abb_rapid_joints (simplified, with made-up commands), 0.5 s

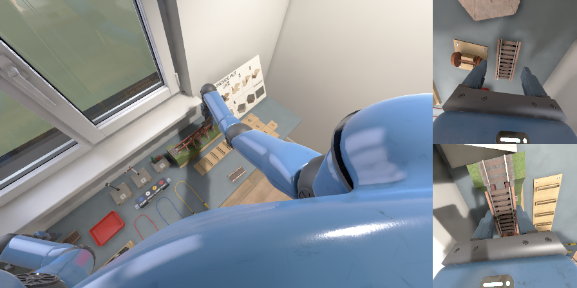R joints -1 41 44 0 -85 -112, 660 -205 138, 0 0 -100, -92 -39 0, 47. L joints 61 23 59 0 -81 -125, 316 640 50, 0 0 -100, 90 43 0, 74. Torso joints 771. Base. Camera 91 -24 919, 45 -18 -87, -36 -93 0
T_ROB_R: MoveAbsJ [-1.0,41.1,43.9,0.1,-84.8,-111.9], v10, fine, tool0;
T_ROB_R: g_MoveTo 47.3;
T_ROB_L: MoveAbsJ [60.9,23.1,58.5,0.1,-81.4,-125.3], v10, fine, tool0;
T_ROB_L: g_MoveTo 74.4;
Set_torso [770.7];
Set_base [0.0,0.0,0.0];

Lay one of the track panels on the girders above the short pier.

T_ROB_R: MoveAbsJ [-1.0,41.3,43.4,0.1,-84.6,-111.9], v10, fine, tool0;
T_ROB_R: g_MoveTo 37.2;
T_ROB_L: MoveAbsJ [60.9,23.2,58.5,0.1,-81.4,-125.3], v10, fine, tool0;
Set_base [0.1,-0.1,0.0];
